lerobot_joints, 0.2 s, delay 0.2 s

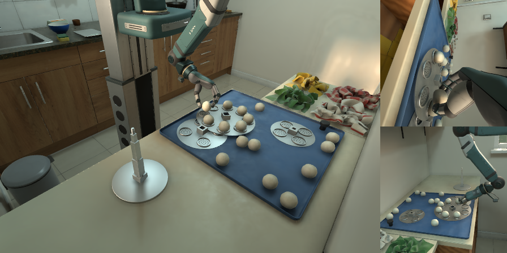R joints 11 77 143 -101 -57, 379 -83 62, 43 -60 -67, 85 52 8, 33, tips 14 22 124, 21 71 125, 4 70 125. Torso joints 827. Base. Camera 701 -770 494, -40 70 -59, 85 52 3
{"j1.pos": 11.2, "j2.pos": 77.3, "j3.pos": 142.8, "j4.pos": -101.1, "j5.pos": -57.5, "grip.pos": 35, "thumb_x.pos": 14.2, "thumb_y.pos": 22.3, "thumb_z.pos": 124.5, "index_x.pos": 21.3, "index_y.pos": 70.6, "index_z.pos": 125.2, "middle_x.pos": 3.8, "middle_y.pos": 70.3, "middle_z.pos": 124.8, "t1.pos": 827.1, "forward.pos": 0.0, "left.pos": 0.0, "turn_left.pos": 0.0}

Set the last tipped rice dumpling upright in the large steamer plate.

{"j1.pos": 11.2, "j2.pos": 79.1, "j3.pos": 141.6, "j4.pos": -102.1, "j5.pos": -57.7, "grip.pos": 19, "thumb_x.pos": 14.3, "thumb_y.pos": 25.4, "thumb_z.pos": 124.1, "index_x.pos": 21.1, "index_y.pos": 67.9, "index_z.pos": 124.7, "middle_x.pos": 4.1, "middle_y.pos": 70.7, "middle_z.pos": 124.9, "t1.pos": 827.0, "forward.pos": 0.0, "left.pos": 0.0, "turn_left.pos": 0.0}
